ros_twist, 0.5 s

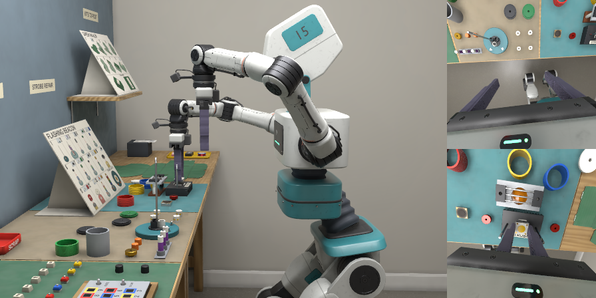R 486 -191 60, 0 0 -100, -15 -99 0, 33. L 397 193 242, 0 0 -100, 0 -100 0, 128. Base. Camera 414 1798 476, -5 -99 -15, -100 5 0

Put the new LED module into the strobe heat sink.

right_twist: {linear: {x: 0.000, y: -0.001, z: -0.024}, angular: {x: 0.02, y: 0.00, z: 0.00}}
right_gripper: {position: 0.048}
left_twist: {linear: {x: 0.000, y: 0.000, z: 0.000}, angular: {x: 0.00, y: 0.00, z: 0.00}}
left_gripper: {position: 0.128}
cmd_vel: {linear: {x: 0.000, y: 0.000}, angular: {z: 0.000}}
